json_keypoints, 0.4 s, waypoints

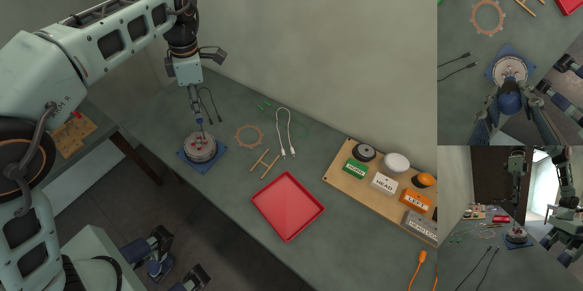R 554 97 257, -3 1 -100, -61 -79 1, 31. Base. Camera 316 -253 689, 35 41 -84, 66 -75 -9
{"arm": {"points": [558.1, 96.0, 377.0, 569.8, 117.3, 256.8, 538.8, 77.2, 257.4]}, "base": [0.0, 0.0, 0.000]}

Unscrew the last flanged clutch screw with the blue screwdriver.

{"arm": {"points": [555.9, 95.5, 378.2, 565.8, 97.4, 258.2, 544.6, 98.3, 258.3]}}
